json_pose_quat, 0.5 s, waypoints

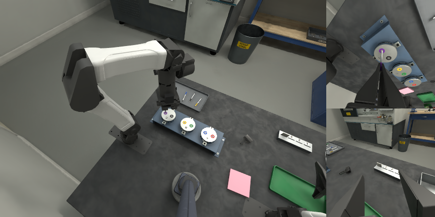R 283 -368 128, 80 53 -27, 58 -80 14, 75. L 221 211 115, -21 -16 -96, 64 -77 -1, 4. Camera -99 36 633, 48 28 -83, 51 -86 0
{"right": {"position": [0.283, -0.368, 0.128], "rotation": [0.131, -0.745, -0.283, -0.589], "gripper": 0.075}, "left": {"position": [0.221, 0.211, 0.115], "rotation": [0.041, 0.932, 0.338, -0.126], "gripper": 0.004}}

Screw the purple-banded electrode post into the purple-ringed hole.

{"left": {"position": [0.221, 0.211, 0.116], "rotation": [0.053, 0.897, 0.421, -0.119], "gripper": 0.019}}
